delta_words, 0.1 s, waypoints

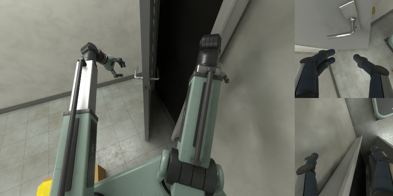R 314 484 452, 37 93 4, -93 37 -4, 126, tips 0 -75 146, 12 74 147, -12 74 147. L -164 568 661, 48 80 35, -10 45 -89, 45, tips 0 32 145, 12 -30 146, -12 -30 146. Camera 1641, 0 79 61, 100 0 0

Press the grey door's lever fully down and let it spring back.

R right 0 ccw 1 tipleft 1 L right 15 down 14 away 17 tipaway 8 cw 10 tipleft 7 open 10t500504501i500494501m500494501
